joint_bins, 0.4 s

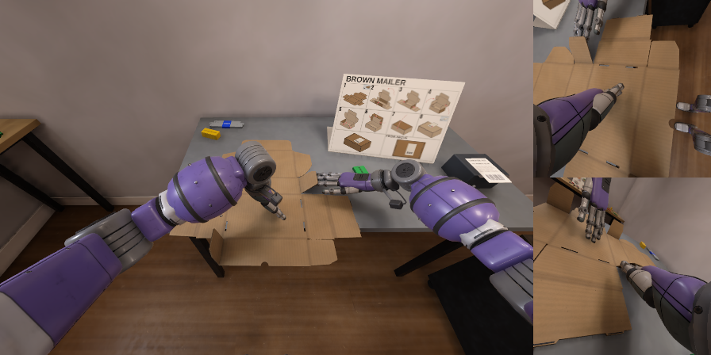R joints 51 45 -38 71 95 -55 -65, 519 -250 824, 7 14 -99, 51 85 15, 29, tips 55 104 74, 26 143 98, 4 153 102, -18 145 97. L joints 64 18 -61 97 47 -101 16, 394 32 875, -39 41 -82, -58 59 57, 28, tips 55 -104 75, 27 -142 99, 5 -152 103, -18 -145 97. Torso joints 482. Base. Head 0 49. Camera 135 1 1370, 66 0 -75, 0 -100 0

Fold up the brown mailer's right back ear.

147 120 102 168 72 125 207 78 128 128 128 128 128 127 128 128 128 128 128 128 128 128 128 128 128 128 128 80 128 128 128 128 128 128 128 128 128 128 128 128 128 128 128 128 128 128
